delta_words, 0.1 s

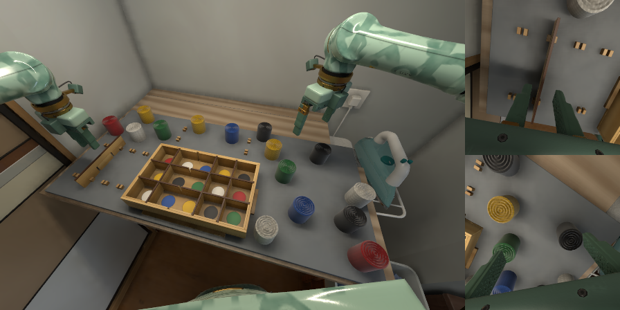R 233 324 395, -1 100 -1, 86 1 50, 110. L -439 378 367, -1 100 0, 97 1 -25, 32. Base. Camera 491, 0 76 65, 100 0 0

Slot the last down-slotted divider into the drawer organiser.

R right 0 L right 1 down 22 away 2 tipaway 0
